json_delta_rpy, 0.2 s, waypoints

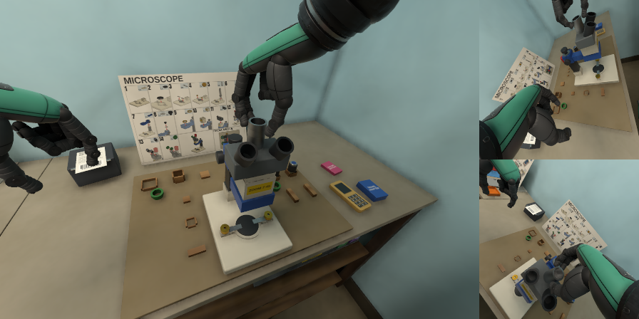R 430 -123 314, 3 -1 -100, 89 46 2, 32, tips 15 24 124, 24 70 125, 6 71 125, -10 41 61, -22 39 55. L 430 162 262, 0 1 -100, -66 75 0, 34, tips 15 -13 124, 15 -80 126, 6 -44 74, -10 -40 66, -21 -39 59. Base. Head -14 26. Camera 182 -23 441, 76 -22 -61, -24 -97 5

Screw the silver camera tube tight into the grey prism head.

{"right": {"position": {"x": 1.0, "y": -0.1, "z": -0.2}, "rotation": {"roll": -0.2, "pitch": 0.3, "yaw": 27.0}, "thumb": {"thumb_x": 0.3, "thumb_y": 0.1, "thumb_z": 0.0}, "index": {"index_x": 0.0, "index_y": -0.3, "index_z": 0.1}, "middle": {"middle_x": 0.0, "middle_y": -0.3, "middle_z": -0.1}, "ring": {"ring_x": 0.0, "ring_y": 0.0, "ring_z": 1.3}, "little": {"little_x": 0.3, "little_y": 0.0, "little_z": 1.3}}, "left": {"position": {"x": 0.1, "y": 0.3, "z": 0.3}, "thumb": {"thumb_x": 0.1, "thumb_y": 0.1, "thumb_z": 0.0}, "index": {"index_x": 0.0, "index_y": -0.2, "index_z": 0.0}, "middle": {"middle_x": 0.0, "middle_y": 0.0, "middle_z": -0.3}, "ring": {"ring_x": 0.0, "ring_y": 0.0, "ring_z": 0.1}, "little": {"little_x": 0.3, "little_y": -0.2, "little_z": -0.5}}, "base": {"forward": 0.0, "left": 0.1, "turn_left": 0.0}, "head": {"pan": 0.1, "tilt": 0.0}}
